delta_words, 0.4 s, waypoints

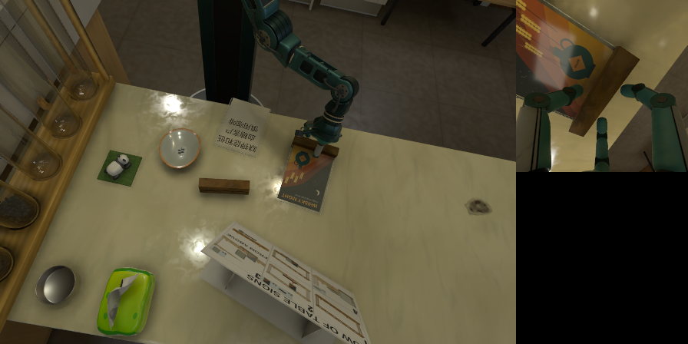R 297 866 498, 4 99 13, 29 -13 95, 66, tips 0 -41 152, 35 20 153, -36 21 153. Base. Camera 1673, 10 91 40, 99 -10 0

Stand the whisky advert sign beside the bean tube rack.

R down 5 tipaway 0 close 4t500503500i497499500m503499500 B500500500
